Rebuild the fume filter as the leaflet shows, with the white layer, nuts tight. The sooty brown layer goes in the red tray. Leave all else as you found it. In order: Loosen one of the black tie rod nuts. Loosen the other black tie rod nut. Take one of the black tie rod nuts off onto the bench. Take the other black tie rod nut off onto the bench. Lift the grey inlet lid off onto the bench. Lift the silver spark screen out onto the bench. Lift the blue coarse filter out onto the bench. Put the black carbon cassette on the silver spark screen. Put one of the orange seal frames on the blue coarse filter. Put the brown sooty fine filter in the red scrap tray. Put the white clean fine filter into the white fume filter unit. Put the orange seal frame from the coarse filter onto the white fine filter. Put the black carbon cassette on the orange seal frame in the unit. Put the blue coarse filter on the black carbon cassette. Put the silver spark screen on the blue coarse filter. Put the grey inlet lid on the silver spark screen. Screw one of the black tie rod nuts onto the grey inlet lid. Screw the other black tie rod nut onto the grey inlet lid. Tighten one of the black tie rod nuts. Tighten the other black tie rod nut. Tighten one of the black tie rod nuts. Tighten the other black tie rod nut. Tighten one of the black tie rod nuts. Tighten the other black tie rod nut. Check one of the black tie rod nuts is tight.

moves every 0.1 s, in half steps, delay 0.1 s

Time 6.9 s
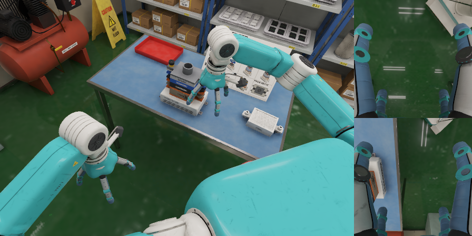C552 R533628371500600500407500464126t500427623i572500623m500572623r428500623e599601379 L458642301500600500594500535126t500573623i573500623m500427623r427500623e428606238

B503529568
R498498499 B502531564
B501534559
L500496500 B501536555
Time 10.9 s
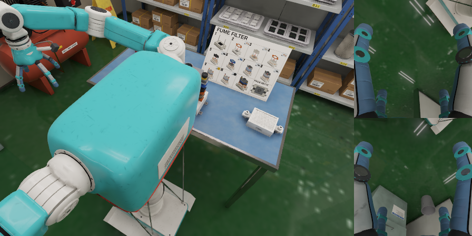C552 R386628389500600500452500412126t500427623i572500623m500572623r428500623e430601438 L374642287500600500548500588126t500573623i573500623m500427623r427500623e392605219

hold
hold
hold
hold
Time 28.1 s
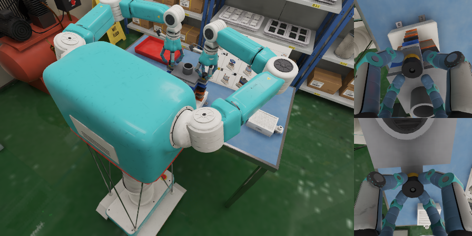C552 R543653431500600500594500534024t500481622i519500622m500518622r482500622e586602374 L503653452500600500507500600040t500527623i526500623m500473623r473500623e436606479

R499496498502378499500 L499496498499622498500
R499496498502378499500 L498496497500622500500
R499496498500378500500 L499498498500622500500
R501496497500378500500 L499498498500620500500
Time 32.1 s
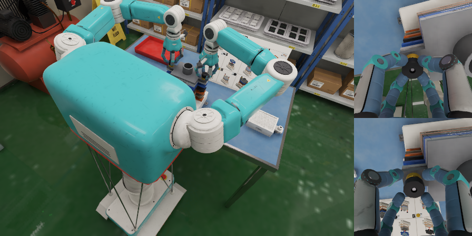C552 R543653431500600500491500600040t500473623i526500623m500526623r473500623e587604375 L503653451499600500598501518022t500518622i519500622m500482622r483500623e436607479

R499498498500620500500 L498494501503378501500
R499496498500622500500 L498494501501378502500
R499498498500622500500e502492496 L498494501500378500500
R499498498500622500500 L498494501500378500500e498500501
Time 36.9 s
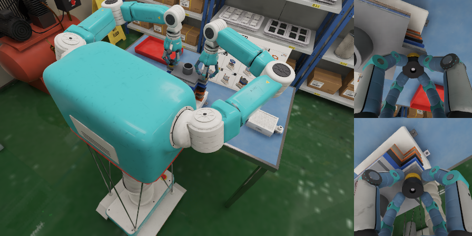C552 R543653431500600500457500410038t500474623i525500623m500526623r474500623e586607375 L503653452499600500425499434023t500519622i518500622m500483622r482500622e437610479

R499496498500622500500 L499496498502378499500
R499496498500622500500 L499494498500378500500
R499498498500622500500e502492499 L500494500500378500500
R499498498500622500500 L502496499500378500500
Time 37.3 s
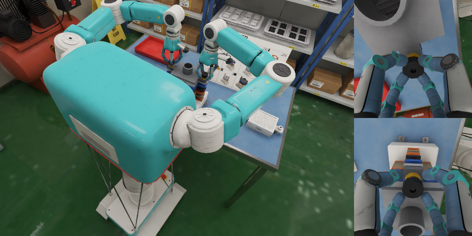C552 R543652431500600500403500477040t500473623i526500623m500526623r474500623e586606375 L503652452500600500505500400023t500519622i518500622m500483622r482500622e436609479

R499496498500622500500 L502494499500378500500t500490495i485500492m500514493r515500492
R499498498498622501500 L500494500500378500500t500488494i483500491m500516492r518500491
R502498499500622500500e501490497 L502494499501378502500t500487493i480500489m500518490r520500489
R501498497500622500500 L502494499501378502500t500486493i479500488m500520489r521500488
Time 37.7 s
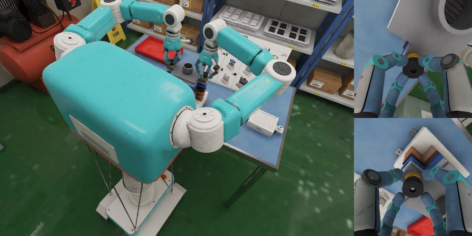C552 R543652431500600500422500562040t500473623i526500623m500527623r474500623e586605375 L503652451500600499581500441023t500519622i518500622m500483622r482500622e436608479

R499496498501622502500 L500494500502378499500
R499496498501622502500 L500494500502376499500
R499498498500622500500 L500494500500378500500
R500498500498622501500 L500494500500378500500
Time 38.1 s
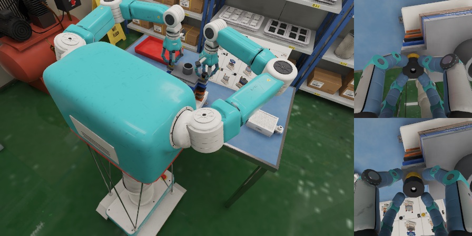C552 R543652431500600500500500600040t500473623i526500623m500527623r474500623e587604374 L503652451500600500596500526022t500518622i518500622m500483622r482500622e436607479

R500498500500622500500e498492501 L500494500501376502500
R499498498500622500500 L500494500501376502500
R499496498500622500500 L500494500500378500500
R499498498500622500500e501488497 L500494500500380500500
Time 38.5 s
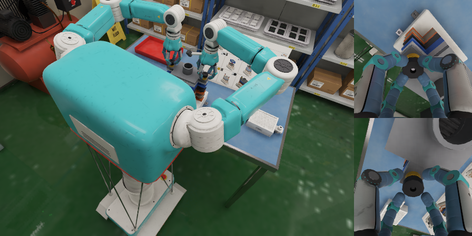C552 R543652431500600500578500562040t500473623i526500623m500527623r474500623e586602375 L503652451499600500539500592022t500518622i518500622m500483622r482500622e436606479

R499498498500622500500t500504500i496500500m500497500r502500500 L500494500500378500500t500489495i483500491m500516492r517500491
R499496498501620502500t500506500i495500500m500495500r509500500 L498494501501378502500t500496498i493500497m500506497r507500497
R499496498501616502500i495500500 L498494501501384502500t500501500i501500500m500499500r499500500
R499498498500576500500t500506500i494500500m500495500r504500500 L500494500500422500500t500502500i502500500m500498500r498500500
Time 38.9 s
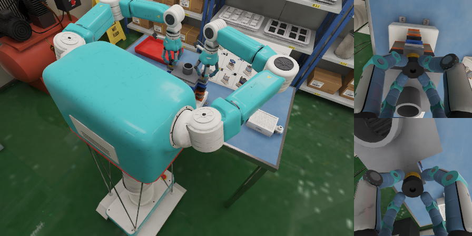C552 R543652431500600500598500478035t500476623i524500623m500525623r476500623e586600374 L503652451500600500453500588023t500519622i518500622m500482622r482500622e436605479

R497498499500532500500i495500500m500495500r504500500 Lt500503500i502500500m500497500r497500500
R499498498500506500500t500502499i497500499m500498499r503500499 L499498498500494500500t500504500i503500500m500497500r496500500
Rt500506497i491500496m500492497r510500496 L499498498t500503500m500497500
Rt500510494i485500492m500486493r516500492 Lt500501500
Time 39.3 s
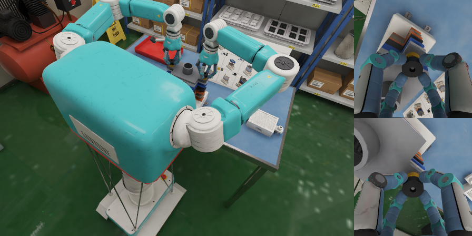C552 R543652431500600500584500446027t500480624i520500624m500520623r480500623e586600374 L503652452500600500425500567030t500522622i522500623m500479622r479500622e436604479

R499496498500494500500t500513494i482500491m500484492r518500491 L499498498500506500500t500502500i503500500m500497500r497500500
R499496498500454500500t500511495i484500492m500487494r517500492 L499498498500546500500t500502501m500497501r497500501
R499496498502408499500m500487494 L499498498500592500500t500503501i503500500m500497501r497500501
R499496498502384499500e500500500 L499498498500616500500
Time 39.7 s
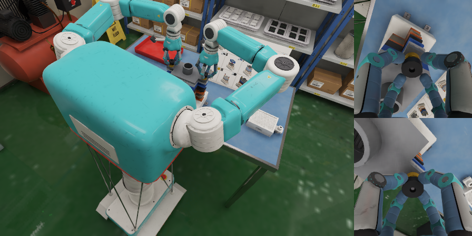C552 R543653431500600500591500458023t500481623i519500623m500518622r482500622e586600374 L503652452500600500435500576035t500525622i525500623m500476622r476500622e436604479

R499496498502380499500 L499498498500622500500r498500500
R499496498500380500500 L498496497502622499500m500499500
R499496498499378498500 L498496497501622497500
R499496498502378499500 L499498498500622500500
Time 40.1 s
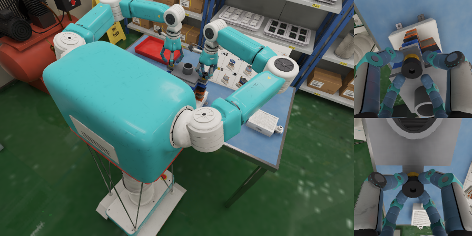C552 R543653431500600500591500542024t500481623i519500623m500518622r482500622e587601374 L503652452500600500516500599039t500526623i527500623m500474623r474500623e436605479

R499496498502378499500 L499498498500620500500
R501496497500378500500 L501496497500620500500
R499496498499378498500e500502500 L499496498500622500500
R499496498500378500500 L499498498500622500500
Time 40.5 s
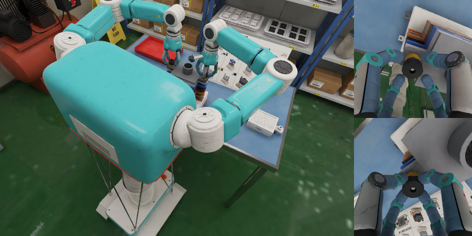C552 R543652431500600500524500597024t500481623i519500623m500518622r482500622e586604375 L503652452500600500587500549039t500526623i527500623m500474623r473500623e436607479

R501496497500378500500 L498498497499622498500
R501496497502378499500 L499496498499622498500
R499496496502378499500t500511495i483500491m500485493r517500491 L499496498500622500500
R501496497500378500500t500510495i484500492m500487494r516500492e500500500 L501498497500622500500
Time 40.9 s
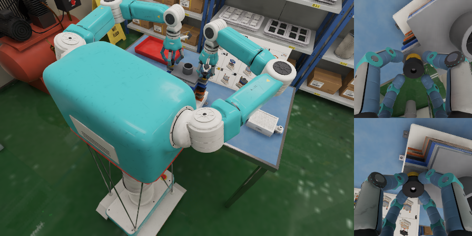C552 R543652431500600500439500579023t500481623i519500623m500518622r482500622e586605375 L503652452500600500593500463039t500526623i527500623m500473623r473500623e436608479

R501496497500378500500t500511495i483500492m500485493r518500491 L499498498500622500500
R501496497502378499500t500513494i481500490m500483491r520500489 L499498498499622498500
R501496497502378499500t500514492i479500488m500481489r522500487 L499498498499622498500
R501496497501378497500t500515492i478500487m500480489r523500486 L499496498502622499500
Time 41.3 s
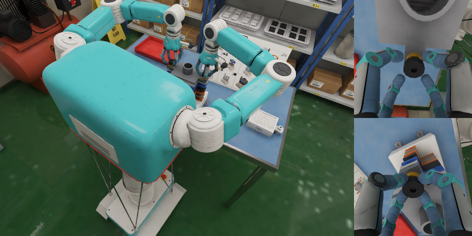C552 R543652431500600500400500502023t500482622i519500622m500518622r482500622e587606375 L503652452500600500529500404039t500526623i527500623m500473623r473500623e437609479

R501496497502378499500 L499496498502622499500
R501496497500378500500e500498500 L501496497500622500500
R501496497500378500500 L501498497500620500500
R501496497502378499500 L499498498500622500500
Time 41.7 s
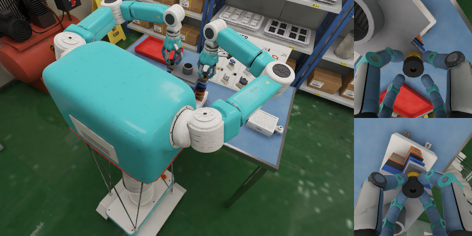C552 R543652431500600500436500423023t500482622i518500622m500518622r482500622e586607375 L503652452500600500443500418039t500526623i527500623m500473623r473500623e437609479

R501496497502378499500t500512494i482500491m499484492r519500490 L499498498500622500500t500497500i497500500m500503500r503500500
R501496497501378497500t500505498i493500497m500494497r508500497 L499496498500622500500t500495500i491500500m500505500r510500500
R501494497499384498500t500499500i501500500m500501500r499500500 L499496498500616500500i496500500r505500500
R501496497500424500500t500498500i502500500m500502500r498500500 L499498498500576500500t500495500i495500500m500505500r505500500
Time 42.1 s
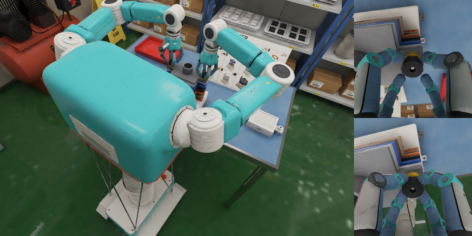C552 R543652431500600500520500402023t500481623i519500622m500518622r482500623e586608375 L503652452500600500400500493035t500524623i524500623m500475623r476500623e437610479

R499496498501476502500t500498500i503500500m500503500r497500500 L501498497500524500500t500495500i500500501m500505500r504500500
R499496498500538500500t500497500i504500500m500504500r497500500e500494500 L501498497500460500500t500499500i498500500m500502500r502500500
R499498498500590500500t500495500i505500500m500505501r494500500 L499496498500410500500t500496497i491500496m500507496r508500496
R499498498500616500500i504500500m500505501r495500500 L499496498500386500500t500493496i488500494m500510495r510500495
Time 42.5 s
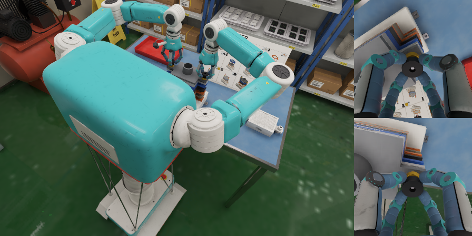C552 R543652431500600500541500409030t500478623i522500623m500521622r479500623e586608375 L503652452500600500401500514026t500520624i522500624m500480623r481500623e437610479

R499498498500620500500 L499496498500380500500t500492496i487500494m500511494r512500494
R499496498500622500500i502500500e500492500 L499496498500378500500t500491496i486500493m500512494r513500493
R499496498500622500500 L499494498500378500500t500490496i485500493m500513494r514500493
R499498498500622500500m500501500 L501494497500378500500
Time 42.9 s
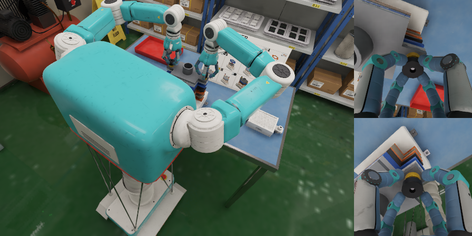C552 R543652431500600500456500410038t500474623i525500623m500525623r474500623e586607375 L503652452500600500425500434023t500519622i519500622m500482622r483500622e437610479

R499498498500622500500 L501494497500376500500
R499496498500620500500e501492502 L502494499501378502500t500490495i485500492m500514493r515500492
R499496498498622501500 L502494499501378502500t500488494i482500491m500516492r518500491
R499498498499622503500 L502494499502378499500t500486493i480500490m500518490r520500489
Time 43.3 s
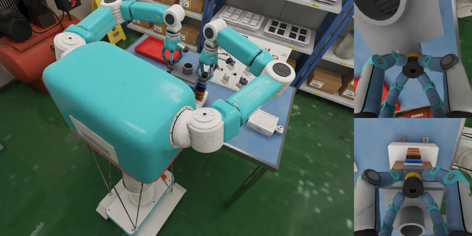C552 R543652431501600500403501478039t500474623i526500623m500526623r474500623e586606375 L503652451499600499505500400023t500519622i519500622m500482622r483500622e437609479

R499500498500622500500 L500494500502378499500t500486492i479500489m500520489r521500488
R501498497500622500500e499492498 L500494500500378500500i480500489
R499496498500622500500 L500494500500378500500
R500496500500622500500 L501494502501376502500
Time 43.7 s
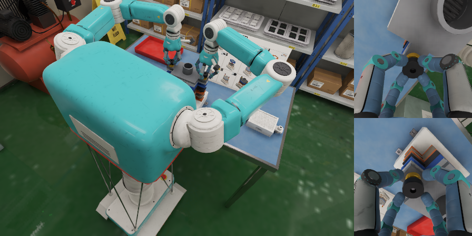C552 R543652431500600500421500562039t500474623i526500623m500526623r474500623e586605375 L503652451500600500581500441022t500518622i518500622m500482622r483500622e436608479

R500498500500622500500 L501494502501378502500
R499498498500622500500 L501494502503378501500
R499496498500622500500e502492496 L500494500502378499500
R499496498501622502500 L500494500502376499500
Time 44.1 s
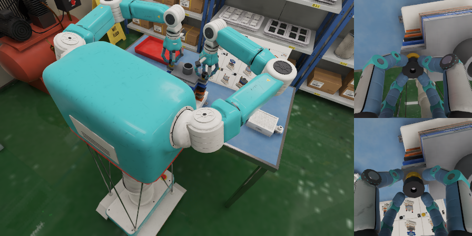C552 R543652431501600500500500600039t500474623i526500623m500526623r474500623e586604375 L503652451499600500596501526022t500518622i518500622m500482622r483500622e436607479

R500498500501620502500 L498494501500378500500
R499498498498620501500e501488497 L498494501500378500500
R499498498498622501500 L498494501501378502500
R499496498500624500500 L498494501501378502500
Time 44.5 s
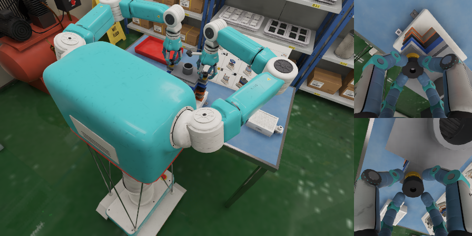C552 R543652431500600500578500563039t500474623i526500623m500526623r474500623e586602374 L503652451500600500540500592022t500518622i518500622m500482622r483500622e436605479

R499496498500622500500t500503500i498500500m500497500r503500500 L498494501500378500500t500489495i483500492m499516492r517500491e500498500
R499496498500622500500t500505500i491500500m500495500r504500500 L498494501500376500500t500496498i493500497m500506497r507500497
R499498498500616500500r504500500 L498494501500382500500t500501500i501500500m500499500r499500500
R498498497500578500500t500505500i496500500m500495500r504500500 L499494498500422500500t500502500i502500500m500498500r498500500
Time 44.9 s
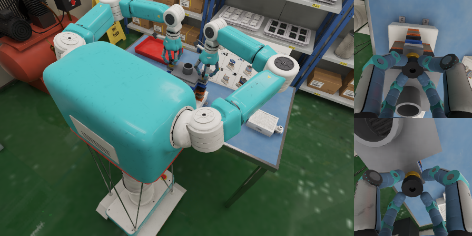C552 R543652431500600500598500478035t500476623i524500623m500524623r476500623e586600374 L503652451500600500453500588023t500518622i519500622m500482622r483500622e436605479

Rt500502500i499500500m500495500r504500500 L499496498500470500500t500503500i502500500m500497500r497500500
R499498498t500499500i501500500r504500500 Lt500504500i503500500m500497500r496500500
R501498497500500500500t500503499i495500499m500496499r503500499 Lt500503500m500497500
Rt500510496i486500494m500488494r511500495 Lr497500500
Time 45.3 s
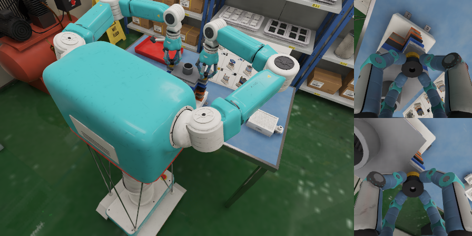C552 R543652431500600500585500447028t500479623i521500623m500520623r479500623e586599374 L503652452500600500425500567030t500522622i522500623m500479622r480500622e436604479

R499498498500482500500t500512495i484500493m500487493r513500493 L499498498500518500500t500502500i502500500m500497500r496500500
R499498498502436499500t500513494i483500491m500485492r515500492 L499498498500564500500t500502501i502500500m500497501r496500501
R499496498502396499500 L499496498500604500500t500502501i502500500
R499496498500380500500m500486493r514500493e500502500 L499496498500620500500t500502501i502500500m500498501
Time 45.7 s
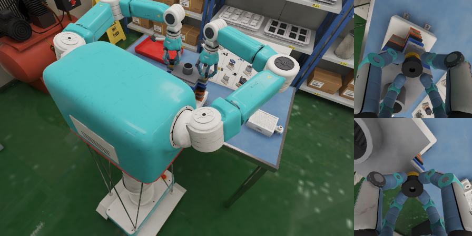C552 R543652431500600500593500464025t500480623i519500623m500518622r481500622e586600374 L503652452500600500441500580036t500525622i525500623m500476622r476500622e436604479

R499496498500378500500 L499498498500622500500r499500500
R499496498500378500500 L498498497502622499500
R498496497500378500500 L498496497502622499500
R498496497502378499500 L499498498500622500500
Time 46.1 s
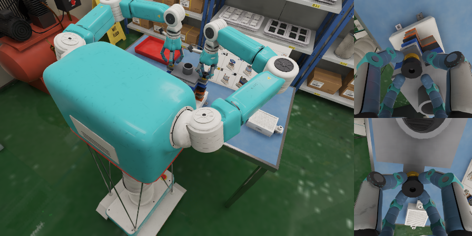C552 R543652431500600500587500550025t500480623i519500622m500518622r481500622e586602374 L503652452500600500525500597039t500526623i526500623m500474623r474500623e436606479

R498496497502378499500t500514493i481499490m500484491r516499492 L499498498500622500500
R498496497501378497500t500515492i479499489m500481490r518499491e500500500 L498496497500622500500
R498496497499378498500t500517491i477499487m500479488r520499489 L498496497500622500500
R499496496500378500500t500516492i477499487r520499489 L499496498499622498500
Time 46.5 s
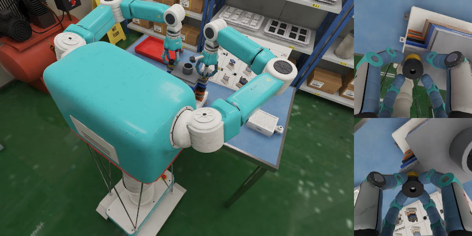C552 R543652431500600500515500599024t500481622i519500622m500518622r481500622e586603375 L503652452500600500591500541039t500526623i526500623m500474623r474500623e436607479

R501496497500378500500i477499487r521499489 L499498498499622498500
R501496497502378499500i477499487r521499489 L499498498500622500500
R501496497502378499500 L499498496500622500500
R501496497500378500500t500512495i483499491m501484492r515499493e500502500 L501496497500620500500
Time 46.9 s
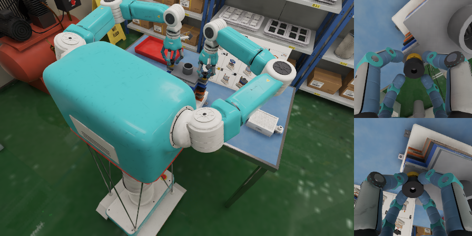C552 R543652431500600500432500574024t500481622i518500622m500518622r481500622e586605375 L503652452500600500589500454039t500526623i526500623m500474623r474500623e437608479

R501496497499378498500t500512494i482499490m501483491r516499492 L499496498499620498500
R501496497502378499500t500514493i480499489m501481490r518499491 L499498498499622498500
R501496497502378499500t500516492i477499487m501479488r521499489 L499498498502622499500
R501496497500378500500i478499487r521499489 L499496498502622499500
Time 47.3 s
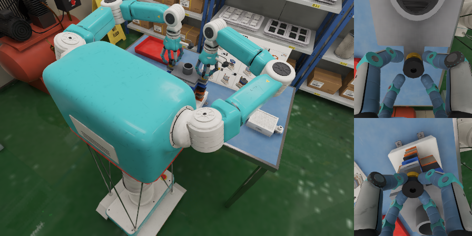C552 R542652431500600500400500493024t500481622i518500622m500518622r481500622e586606375 L503652452500600499520500402039t500526623i526500623m500474623r474500623e437609479

R501496497500378500500i478499487r521499489e500498500 L499496498500622500500
R501496497502378499500i478499488r521499489 L499498498500622500500
R501496497502376499500t500514493i480499490m501481490r519499491 L501498497500622500500
R501496497500378500500t500516492i478499488m501479488r521499489 L501498497500622500500
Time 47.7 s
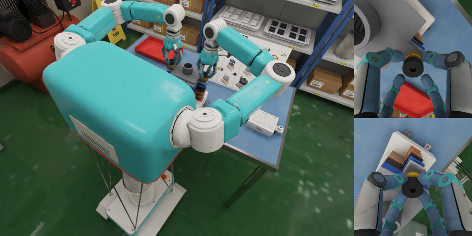C552 R543652431500600500443500418024t500481622i518500622m500518622r481500622e586606375 L503652452500600500436500423039t500526623i526500623m500474623r474500623e437610479

R501496497500380500500t500510496i486499494m500487494r513499494 L499496498500622500500t500495500i495500500m500505500r505500500
R499496498502378499500t500502499i497500499m500498499r503500499 L499496498500622500500
R499496498502396499500t500499500i501500500m500501500r499500500 L499498498500604500500t500495500m500506500
R499496498500444500500t500498500i502500500m500502500r498500500 L499498498500556500500t500495500i495500500m500506500r505500500
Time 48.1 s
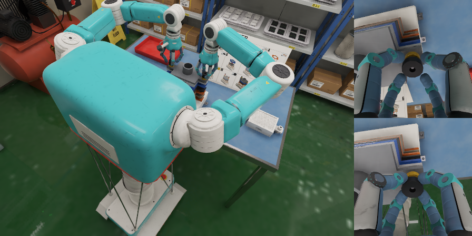C552 R543652431500600500529500404025t500480623i519500623m500519622r481500622e586608375 L503652452500600500400500502033t500523623i524500623m500477623r477500623e437610479

R499498498500502500500t500497500i503500500m500503500r497500500e500494500 L499496498500498500500t500496500i495500500r505500500
R499498498500560500500t500496500i505500500m500505500r496500500e500494500 L499496498500438500500t500498499i498500499m500503499r502500499
R499496498500600500500t500496500i505500500m500505500r495500500 L499496498500398500500t500494497i492500496m500509495r507500496
R500496500500618500500 L499496498500382500500t500490495i486500493m500515492r512500493
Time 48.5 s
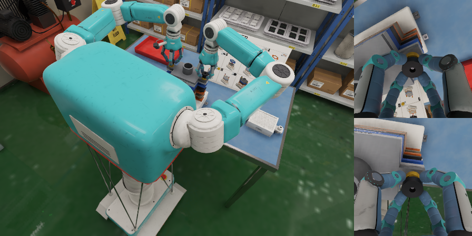C552 R543652431500600500534500406032t500477623i522500623m500522622r477500623e586607375 L503652452500600500400500507025t500520624i520500623m500481624r481500623e437610479

R499496498500622500500m500503500 L499496498500380500500t500489495i485500493m500516492r514500494
R499498498500622500500t500499500m500502501e500490500 L499494498500380500500t500489495r513500494
R499498498500620500500i501500500 L499494498500380500500
R499498498500620500500 L499494498501378502500i486500493
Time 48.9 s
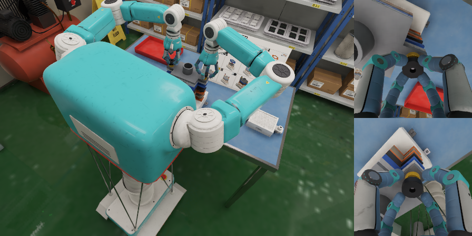C552 R543652431500600500449500414039t500474623i526500623m500526623r474500623e586606375 L503652452500600500430500428023t500518623i519500622m500482622r482500622e437610479

R498496497501620502500 L500492500501378502500
R499496498501620502500 L502492499502380499500
R499496498498620501500 L500492500502378499500t500488494i484500492m500517491r515500493
R499498498498620501500e501492502 L500492500500380500500t500486492i482500490m500520489r518500490
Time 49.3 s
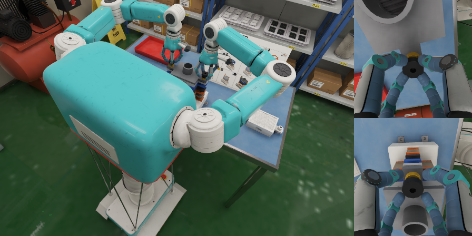C552 R543652431500600500401500485040t500473623i527500623m500527623r474500623e587606375 L503652451500600500512500401023t500519623i519500622m500482622r482500622e437609479

R499498498500620500500 L500492500500380500500t500484491i479500488m500522487r520500489
R499498498500622500500r500500501 L500492500502378499500i480500489
R499498498500620500500 L500490500502378499500t500485492
R499498498500620500500e501490497 L500490500500378500500
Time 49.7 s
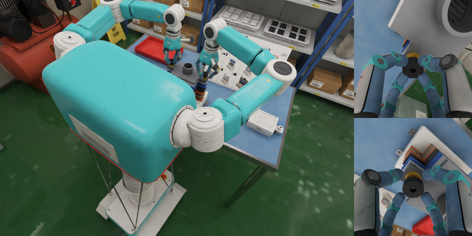C552 R543652431500600500426500567040t500473623i527500623m500527623r473500623e586605375 L503652451500600500585500447022t500518622i518500622m500483622r482500622e436607479

R499496498500620500500 L500490500500378500500
R499496498498622501500 L500490500501378502500
R500496500500622500500 L500492500501380502500
R499498498500620500500 L500496500500380500500
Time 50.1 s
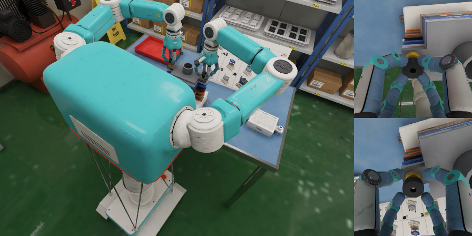C552 R543652431500600500506500600040t500473623i527500623m500527623r473500624e586603375 L503651451500600500594500533022t500518622i518500622m500483622r483500622e436606479

R499498498501620502500t500505500i495500500m500494500r506500500 L500496500500380500500
R501498497501620502500e502490496 L499496498500380500500
R501498497500602500500t500505500m500494500r506500500 L499498498501398502500
R499496498500558500500t500505500i495500500m500494500r506500500 L499498498500442500500
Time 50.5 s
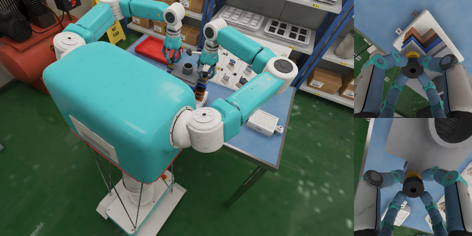C552 R543652431500600500581500559033t500477623i524500623m500523624r477500624e587602374 L503650451500600500535500594022t500518622i518500622m500483622r483500622e436604479

R497498499t500505500i495500500
Rt500501500i498500500m500497499r503500499 L499498498500498500500t500489494i485500492m499516491r514500493
Rt500505497i492500496m500491495r509500495 Lt500490495i487500494m499515493r512500494
R500498500500480500500t500509495i487500493m500486492r514500492 L499494498m499515493
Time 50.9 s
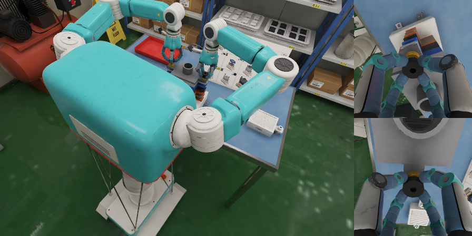C552 R543652431500600500593500537026t500480624i521500624m500520624r481500624e586601374 L503651451500600500510500599022t500518622i518500622m500483622r483500622e436604479

R499496498500436500500m500487493 L497484499m499515493
R499494498502398499500t500511495i485500493m500484493r516500492 L497474499
R499494498502382499500t500512494i484500492m500483492r517500491 L493462500
R499494498500380500500i483500491m500482491r518500491e500502500 L476462500500496500500
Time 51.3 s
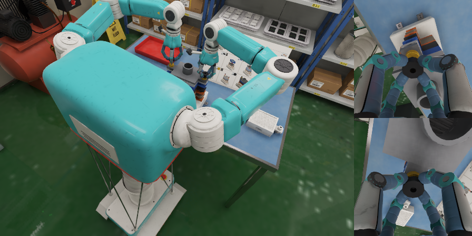C552 R543652431500600500570500571024t500481623i519500622m500518622r482500622e587602374 L503648452500600500510500599022t500518622i519500622m500482622r482500622e436602479

R499494498500380500500t500512494i482500491 L439474503500488500500
R499492498502380499500t500513494m500481490 L410492506500482500500
R498492497501380497500t500514493i480500490m500480489r519500490 L396508508500478500500t500489494i485501492m499517491r514501493
R498492497501380497500i479500489m500479488r521500488 L407528506500476500500t500487493i483501491m499519490r516501492
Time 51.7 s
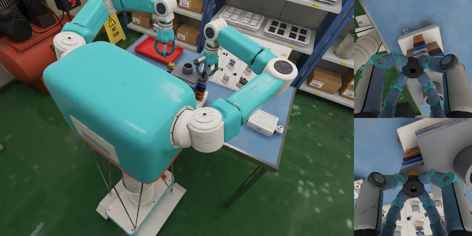C552 R543652431500600500490500599023t500481622i519500622m500518623r483500622e587604374 L492643453500600500502500600022t500518622i519500622m500482622r482500622e425600481

R498492497500380500500t500515492i478500488m500477487r522500487 L432560503501476502500t500489494i486501493m499515492r512501494
R499492496500378500500e502500499 L458588502499478503500t500490495m499515492r512501494
R499492496500380500500i479500488e500496500 L481600501499482503500m499515492r512501494
R499494496500380500500 L493606500500484500500m499515492r512501494
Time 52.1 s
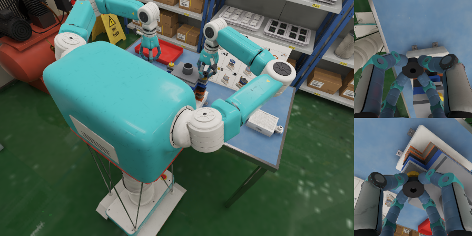C552 R543651431500600500417500555023t500482622i519500622m500518623r483500622e586605375 L477655455500600500485500599022t500518622i518500622m500482622r482500622e410605483

R501498497500380500500 L500606500500484500500
R501498497502380499500 L500604500502484499500t500489495i485501493m499516492r513501494
R499496496502380499500 L499606498503484501500i485501493m499516492r513501494
R499496496501380497500e501498502 L499600498500486500500t500487493i483501491m499519490r516501492
